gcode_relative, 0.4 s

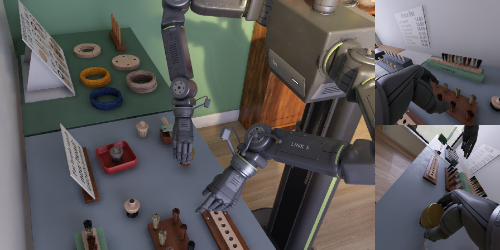R 412 -24 919, 0 0 -100, 30 95 0, 58, tips 13 4 104, 17 75 106, 4 75 105, -11 75 102, -23 76 91. L 482 267 1029, 43 -33 -84, -60 -80 1, 29, tips 13 -11 104, 13 -68 105, 5 -36 62, -9 -34 55, -18 -33 50. Base. Camera 757 801 1707, -31 -74 -60, -94 34 6

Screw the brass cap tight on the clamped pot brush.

T1 G91 G1 X0.2 Y0.2 Z0.0 A0.0 B0.0 C-1.4 S31.8
T1 M100 (thumb) 0.1 9.7 0.0
T1 M100 (index) 0.0 -9.5 0.1
T1 M100 (middle) 0.0 -9.9 0.2
T1 M100 (ring) 0.0 -11.3 0.0
T1 M100 (little) -0.2 -9.3 0.2
T2 G91 G1 X0.1 Y0.3 Z-0.1 A0.0 B0.0 C0.0 S28.7
